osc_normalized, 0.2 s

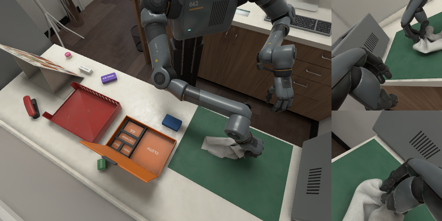R 648 62 62, 0 0 -100, 56 83 0, 0, tips 17 45 121, 25 60 125, 6 59 124, -13 54 121. L 499 227 129, 17 -3 -98, -98 10 -18, 32, tips 17 -23 123, 26 -71 125, 6 -71 124, -15 -71 121. Base. Camera 747 -298 800, -45 5 -89, 22 97 -5

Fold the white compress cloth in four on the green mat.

[0.018, 0.028, 0.108, 0.000, 0.000, 0.000, 1.00, 0.000, 0.000, 0.000, 0.000, 0.000, 0.000, 0.000, 0.000, 0.000, 0.000, 0.000, 0.000, 0.000, 0.000, 0.000, 0.000, 0.000, 0.000, 0.33, 0.000, 0.000, 0.000, 0.000, 0.000, 0.000, 0.000, 0.000, 0.000, 0.000, 0.000, 0.000, 0.000, 0.000, 0.000]
